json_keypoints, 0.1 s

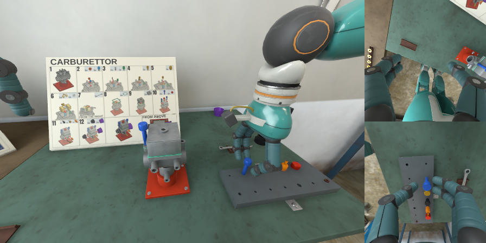R 376 -198 66, 0 0 -100, 100 -1 0, 28, tips 0 -23 146, 12 22 147, -12 22 147. L 369 239 221, 0 -1 -100, 35 -94 1, 95, tips 0 56 146, 12 -55 147, -12 -56 147. Base. Head -9 29. Camera 198 -14 283, 87 -13 -48, -15 -99 0
{"right": {"points": [375.9, -197.9, 186.3, 351.5, -197.9, 66.4, 399.8, -198.2, 66.3], "thumb": [0.0, -23.3, 146.0], "index": [11.5, 22.4, 146.5], "middle": [-11.5, 21.9, 146.8]}, "left": {"points": [368.9, 239.8, 340.8, 389.6, 185.1, 221.3, 349.3, 292.4, 220.2], "thumb": [0.0, 56.3, 145.8], "index": [11.5, -55.3, 146.6], "middle": [-11.5, -55.5, 146.7]}, "base": [0.0, 0.0, 0.000], "head": [-0.150, 0.500]}

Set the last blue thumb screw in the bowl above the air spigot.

{"right": {"points": [375.8, -197.9, 186.4, 354.6, -198.0, 66.4, 396.7, -198.2, 66.3], "thumb": [0.0, -17.3, 146.0], "index": [11.5, 17.3, 146.5], "middle": [-11.5, 16.9, 146.8]}, "left": {"points": [368.9, 239.8, 340.7, 389.6, 185.1, 221.2, 349.3, 292.4, 220.1], "thumb": [0.0, 56.4, 145.8], "index": [11.5, -55.2, 146.8], "middle": [-11.5, -55.9, 146.6]}, "head": [-0.147, 0.499]}
